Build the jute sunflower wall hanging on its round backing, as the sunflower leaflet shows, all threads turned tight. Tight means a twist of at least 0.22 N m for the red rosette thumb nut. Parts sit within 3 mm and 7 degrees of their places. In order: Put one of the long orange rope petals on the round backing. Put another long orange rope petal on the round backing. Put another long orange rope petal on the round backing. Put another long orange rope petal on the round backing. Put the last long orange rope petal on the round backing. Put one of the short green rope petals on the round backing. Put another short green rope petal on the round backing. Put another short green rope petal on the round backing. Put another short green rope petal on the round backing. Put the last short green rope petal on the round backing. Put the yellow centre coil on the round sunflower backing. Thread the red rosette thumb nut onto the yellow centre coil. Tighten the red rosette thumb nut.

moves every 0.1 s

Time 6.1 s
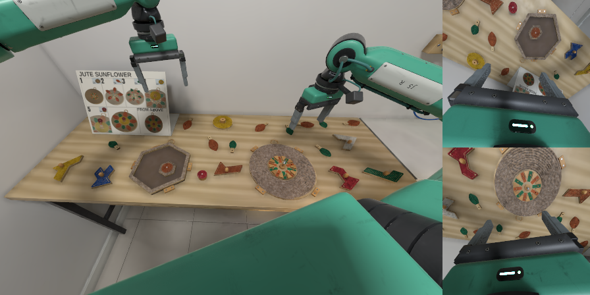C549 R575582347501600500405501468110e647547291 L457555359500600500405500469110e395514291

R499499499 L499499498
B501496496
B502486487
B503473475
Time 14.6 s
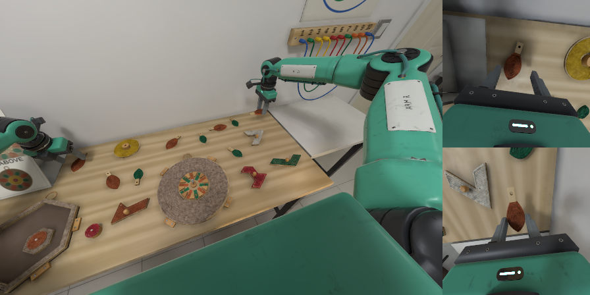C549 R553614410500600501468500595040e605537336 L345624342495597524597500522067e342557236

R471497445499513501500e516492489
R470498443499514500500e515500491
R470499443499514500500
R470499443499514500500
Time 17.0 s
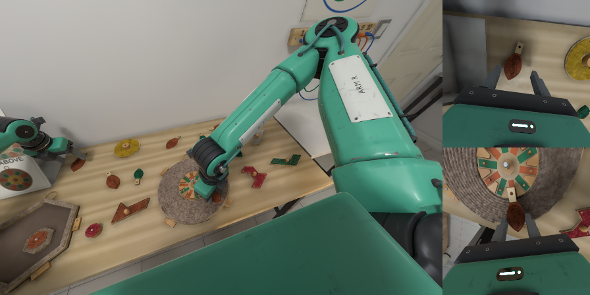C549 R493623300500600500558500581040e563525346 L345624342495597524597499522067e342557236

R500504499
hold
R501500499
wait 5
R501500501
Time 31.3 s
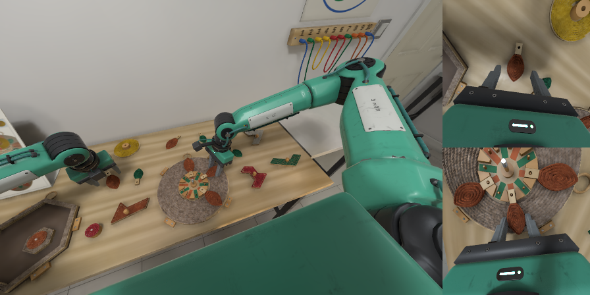C549 R493630330481597486440500580040e591544344 L392624319484597518573500568067e342557238

R501503499
R501502499
L501499499
hold
hold
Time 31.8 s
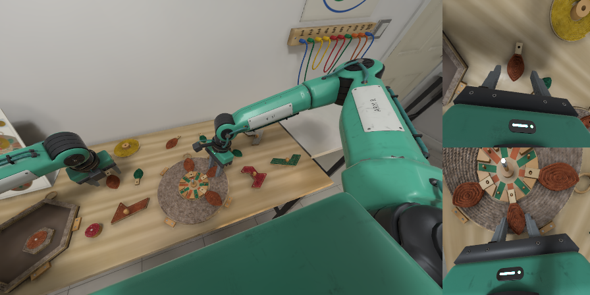C549 R493630330481597486440500580040e591544344 L392624319484597518573500568067e342557238

R501500499500500500527
hold
hold
hold
R501498499
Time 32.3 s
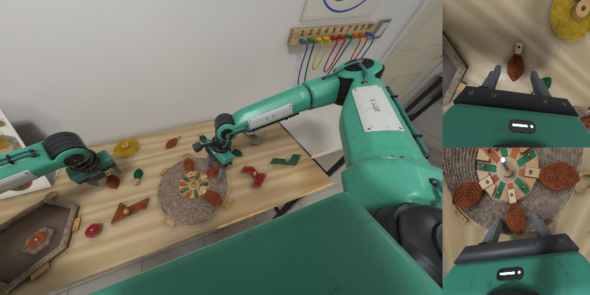C549 R493630329481597486440500580067e591544344 L392624319484597518573500568067e342557238

R501493499
R500486500
R496477503500505500500
R492472506500512500500e497485499
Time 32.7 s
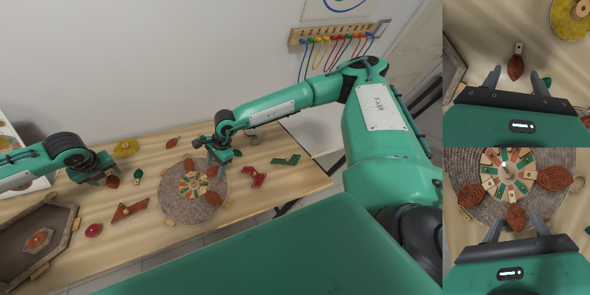C549 R493627330481597486441500581067e592542343 L392624319484597518573500568067e342557238

R486474511500522500500e492483500
R479478516500531500500e485484502
R473485520500539500500e477486504
R470490522500544500500e470486505
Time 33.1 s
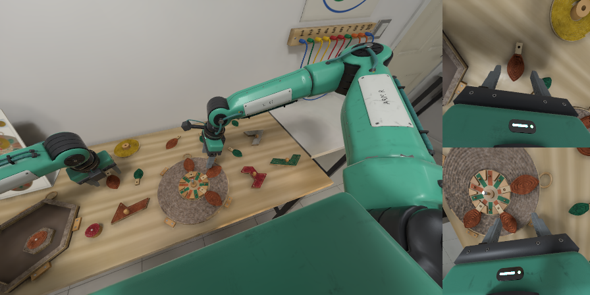C549 R484616337476597496481500598067e586535344 L392624319484597518573500568067e342557238

R467496525500549500500e463487506
R465498526500552500500
R465500527500553500500
R465500527500553500500
